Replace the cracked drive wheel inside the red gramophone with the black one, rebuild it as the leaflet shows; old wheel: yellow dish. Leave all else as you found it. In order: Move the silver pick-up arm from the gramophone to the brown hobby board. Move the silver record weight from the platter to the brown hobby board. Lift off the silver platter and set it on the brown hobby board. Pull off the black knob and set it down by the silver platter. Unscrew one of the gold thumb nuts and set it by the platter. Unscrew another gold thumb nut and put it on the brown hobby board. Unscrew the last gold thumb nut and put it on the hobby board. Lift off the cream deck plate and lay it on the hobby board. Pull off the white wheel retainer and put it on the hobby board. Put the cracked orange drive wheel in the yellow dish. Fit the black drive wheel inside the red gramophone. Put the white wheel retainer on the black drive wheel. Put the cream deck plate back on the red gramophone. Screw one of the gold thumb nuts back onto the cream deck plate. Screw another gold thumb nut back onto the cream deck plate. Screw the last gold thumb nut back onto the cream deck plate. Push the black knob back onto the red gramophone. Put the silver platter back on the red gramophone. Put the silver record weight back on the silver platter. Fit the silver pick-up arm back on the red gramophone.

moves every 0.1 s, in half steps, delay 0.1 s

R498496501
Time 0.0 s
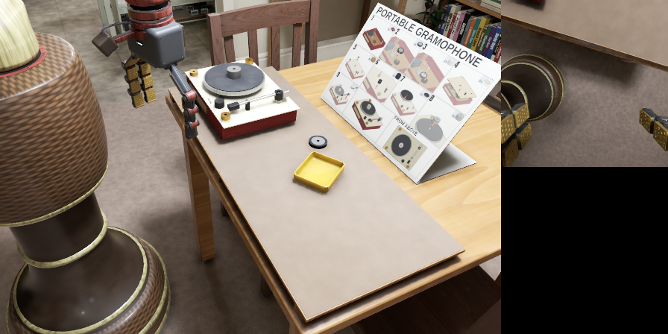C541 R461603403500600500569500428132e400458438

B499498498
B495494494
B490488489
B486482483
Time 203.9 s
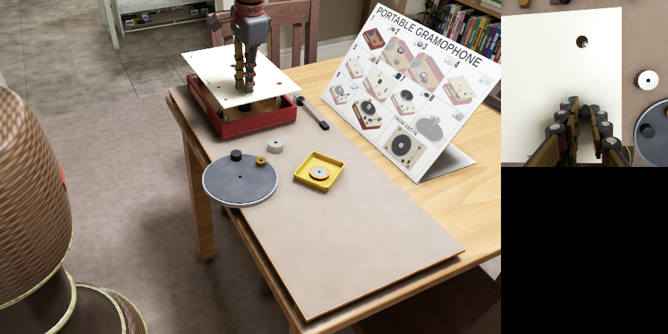C541 R496623471497600507544507410013e428484430

R498492494
hold
hold
hold
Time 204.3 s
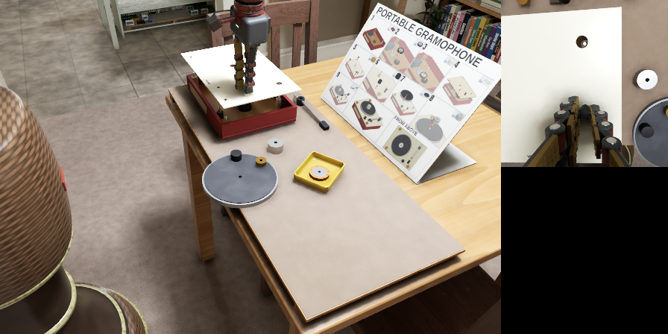C541 R496623470497600507544507410013e428484430

R498502499504502501500
R498512499506504498500
R499518498506504498500
R499516498
R498514499
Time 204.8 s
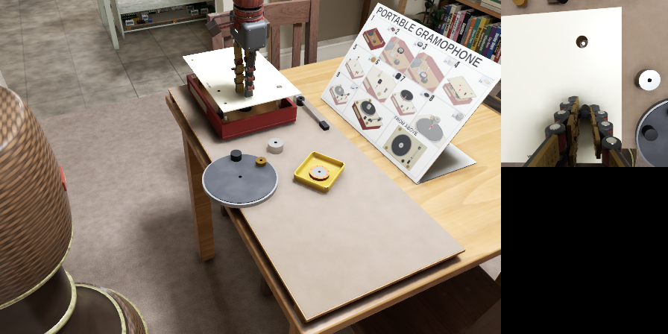C541 R496626471498600508542508409013e429485430

R498512499
R498504499
hold
hold
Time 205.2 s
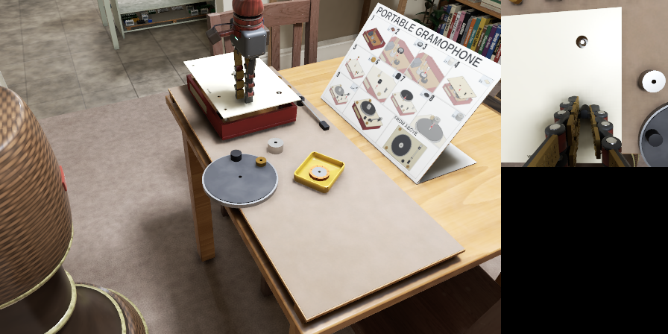C541 R496630471498600508542508409013e430488431

R499494496
R499496496
R499500496
R499502498
R499502498
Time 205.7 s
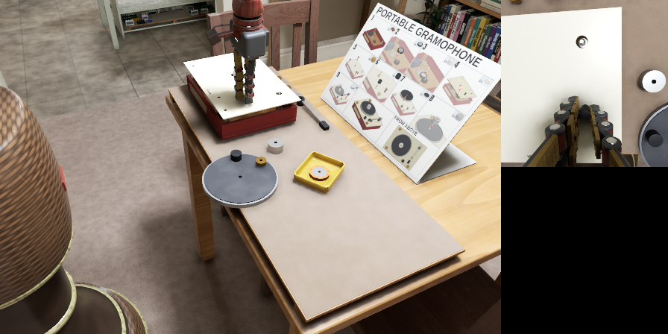C541 R495631470498600508542508409013e431488431

R499502498
R499502498
R499504498
R499502498
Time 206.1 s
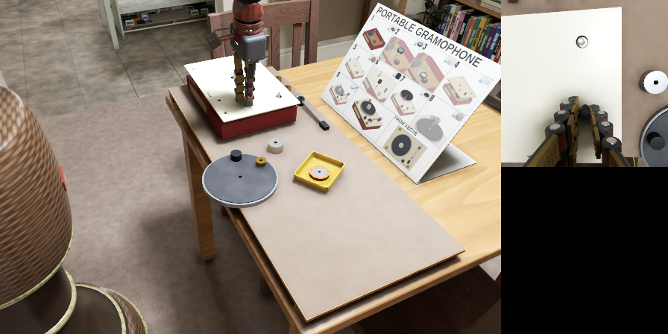C541 R496633471498600508542508409013e431489431

R498502499
R498502499
R497504497
R499504496
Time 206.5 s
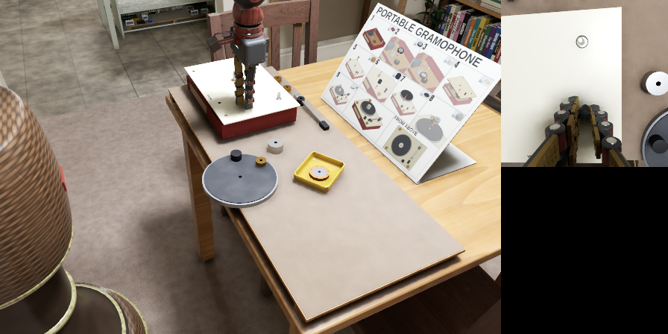C541 R496635471498600508542508409013e432491432

R499504498
R499502498
R498500499
hold
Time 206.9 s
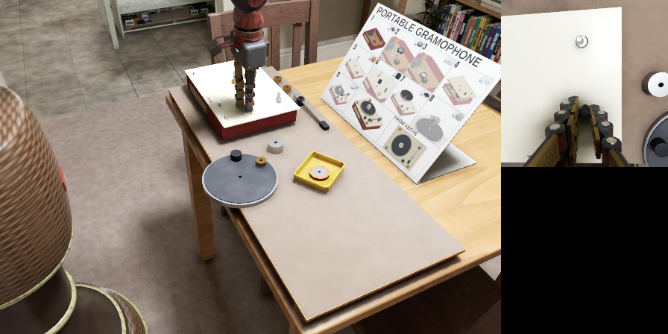C541 R496637471498600508542508409013e433492432

hold
hold
R499494498496502499500
R499496498485504498513
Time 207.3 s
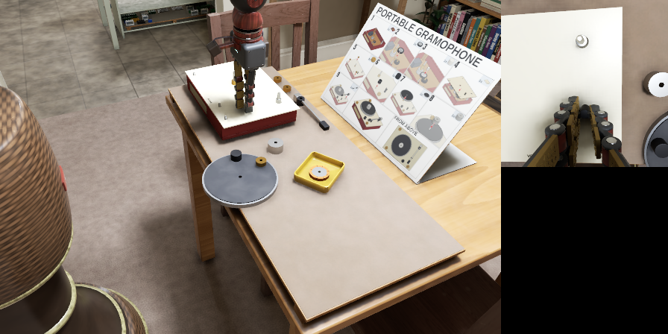C541 R496637471499600506542506409013e433492433

R499496498487504497500
hold
hold
hold
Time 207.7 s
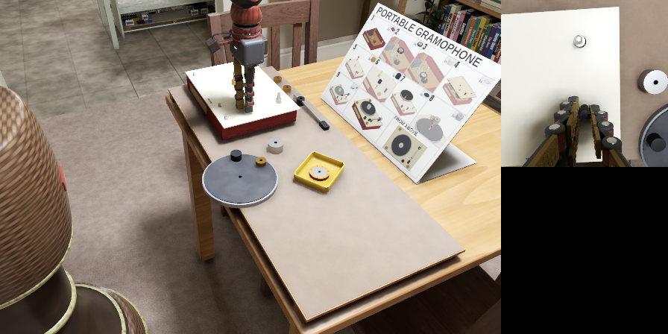C541 R496637471500600500540500408016e432492435

hold
hold
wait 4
R497498497
hold
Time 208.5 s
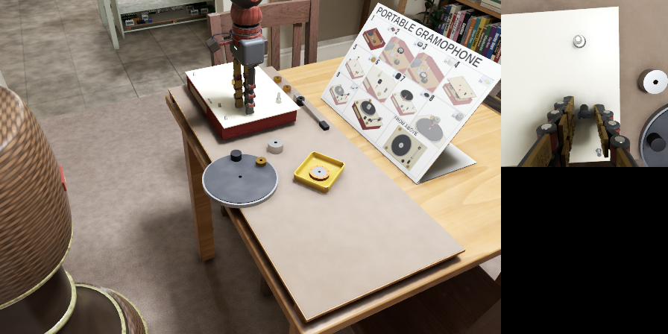C541 R496637471500600500540500408026e432492435

hold
R499496498
R499494498
R499478498
R499460498500500500510
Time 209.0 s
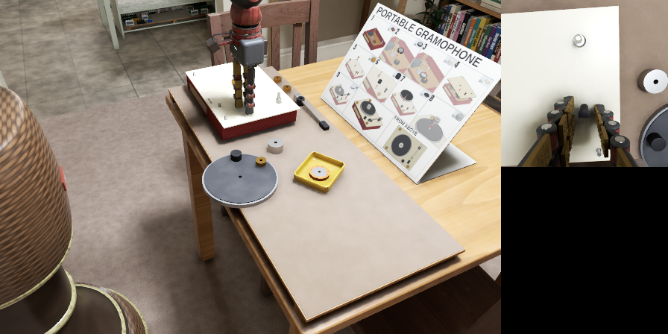C541 R495636471500600500540500408026e432491435

R499446498500496500500
R498446501501488502500
R506458515500474500500
R512476530500460500500
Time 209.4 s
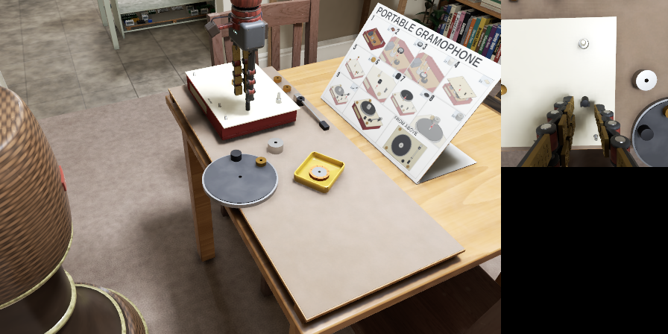C541 R496627471500600500546500411029e429487433

R518490545500442500500
R522496558500426500500
R525498568500416500500
R528502571502410499500
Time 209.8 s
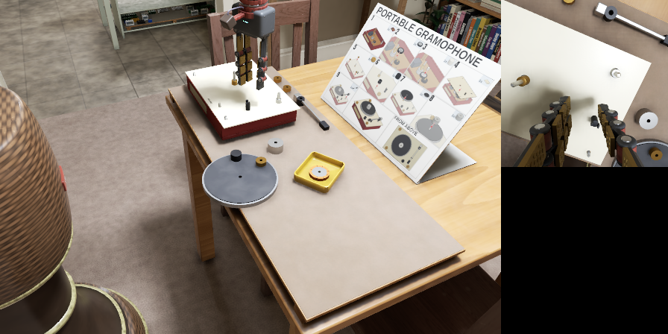C541 R500625482500600500581500441036e430489438

R528506573502408499500
R528508573502408499500
R526510574502408499500
R528512571502406499500
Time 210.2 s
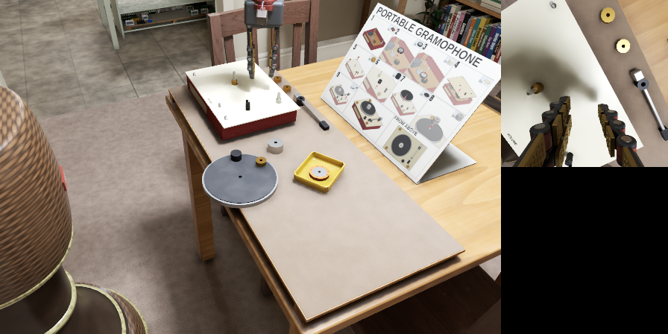C541 R507628501499600499599501513036e435502449

R528512571502406499500
R526514572504408499500
R526516572504408499500
R525518570504408499500
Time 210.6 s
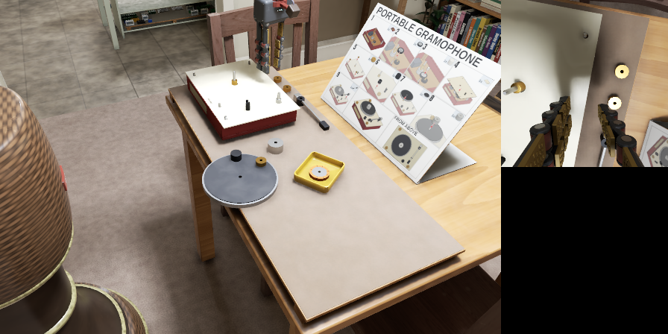C541 R513631517499600499568501573036e439516458

R524518564503412497500
R522520556501422498500
R516518543502438499500
R510518528502454499500
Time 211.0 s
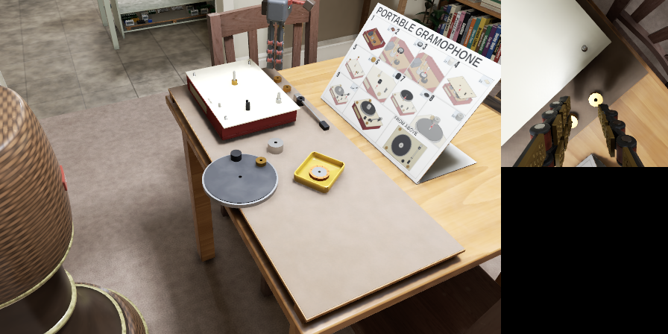C541 R518635529499600499522501598036e442530464

R506516513504472499500
R499516502504488499500
R497508497501496498500
R496502495
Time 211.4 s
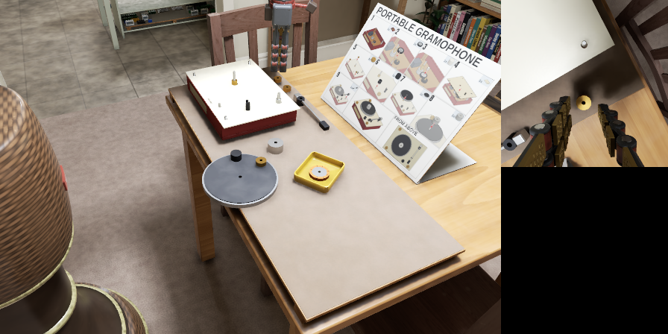C541 R519640532499600500504500600036e443539466

hold
hold
R499510496
R499524496
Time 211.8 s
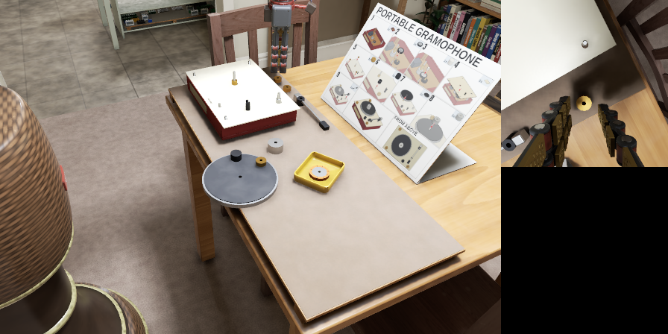C541 R519640532500600500504500600036e443539466

R496532495
R497528497
R496524495
R495520495
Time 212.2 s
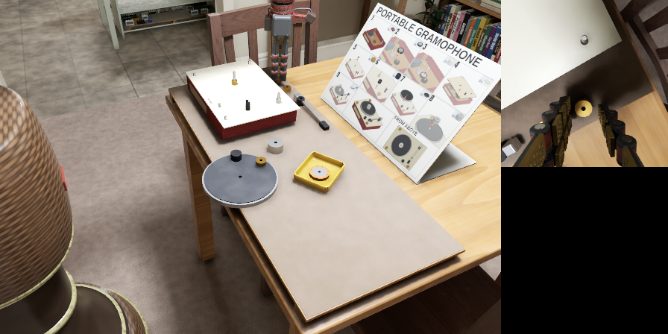C541 R520648532500600500504500600036e443546467

R495510495
hold
R496496495
R496494495500500500479
hold
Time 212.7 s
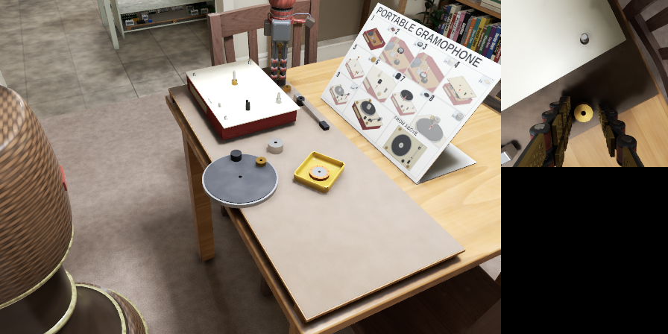C541 R520650532500600500504500600036e443547467

hold
hold
hold
hold
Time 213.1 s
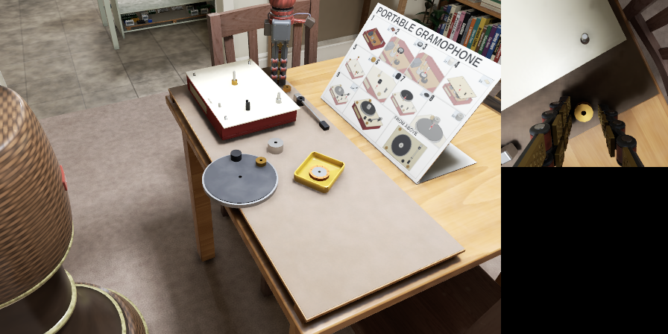C541 R520650532500600500504500600033e443547467

hold
hold
hold
hold
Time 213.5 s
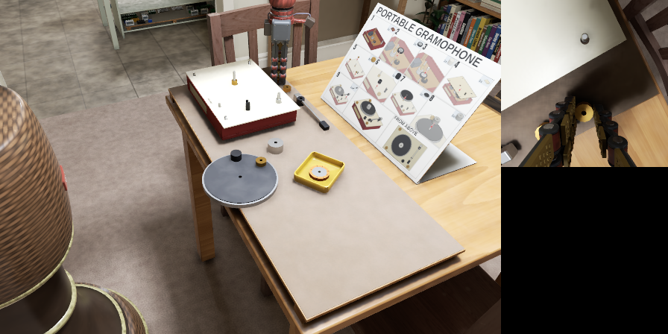C541 R520650532500600500504500600023e443547467

R496496495502500499490
hold
hold
hold
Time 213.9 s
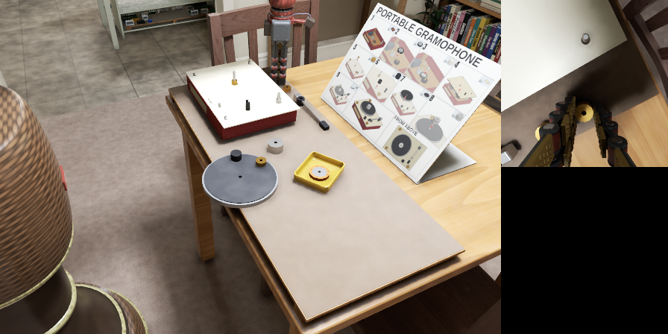C541 R520650532500600500504500600022e443546467

hold
hold
R497496497500500500500
hold
hold
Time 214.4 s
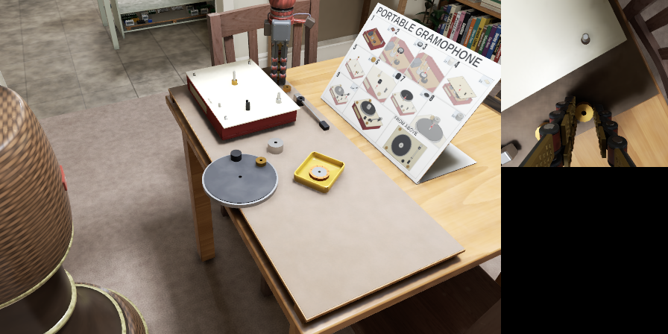C541 R520650532500600500504500600022e444547467

hold
R496480495
R495460495500498500500
R482436496500486500500
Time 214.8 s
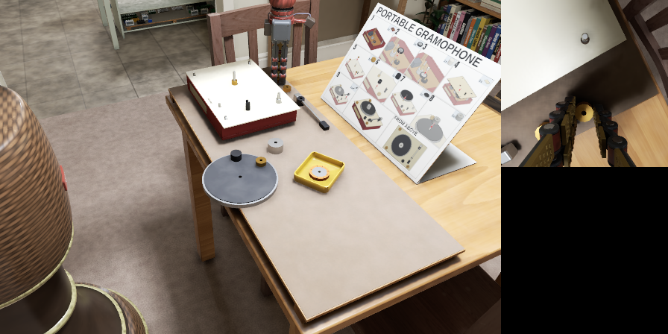C541 R520649532500600500504500600022e443546467

R466424497500474500500
R444422501500464500500
R424430502500458500500
R416446502500458500500
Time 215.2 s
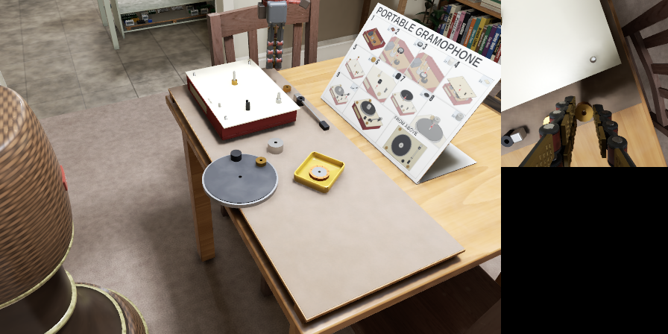C541 R513636532500600500487500599022e439528466

R421458501499464502500
R440478500499472502500
R460492498501482502500
R481500497501492502500
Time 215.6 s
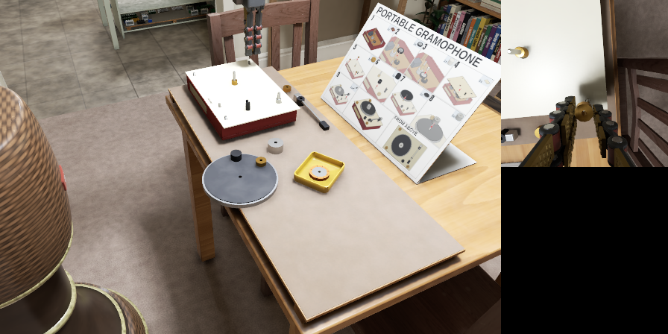C541 R497627533501600500461500592022e430512465

hold
hold
hold
R497494497
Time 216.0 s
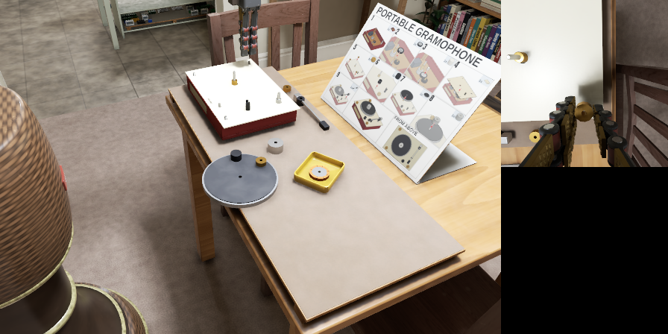C541 R495628533500600500458500591022e429511465

R497492497
hold
hold
hold
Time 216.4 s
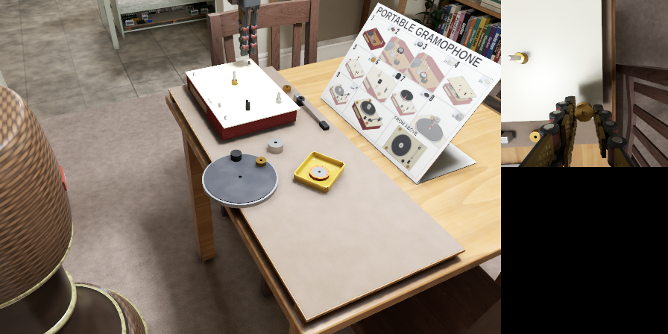C541 R495627533500600500458500591022e429510465

R508508500
R514518505
R513524503
R506520500
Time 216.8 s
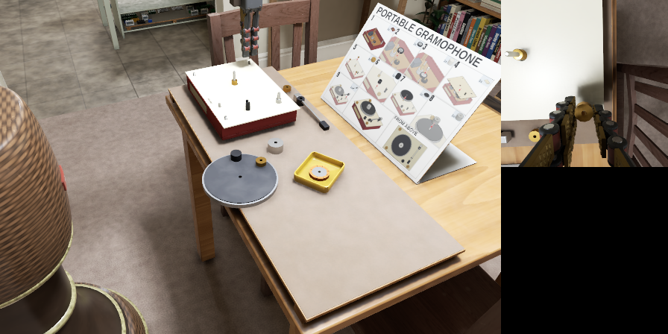C541 R496630533500600500458500591022e430513466

R499510498
hold
hold
R499494496500498500500
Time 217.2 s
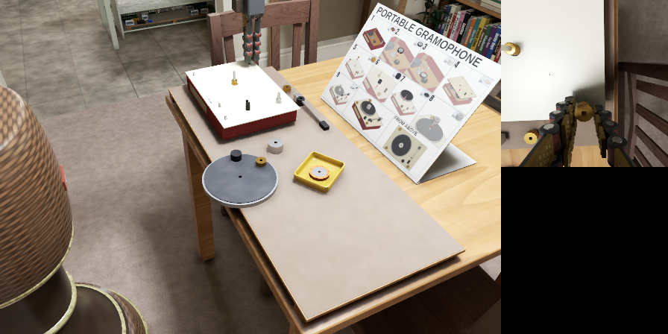C541 R497633534500600500458500591022e431516467

hold
R499496498500500500500
hold
R497498497
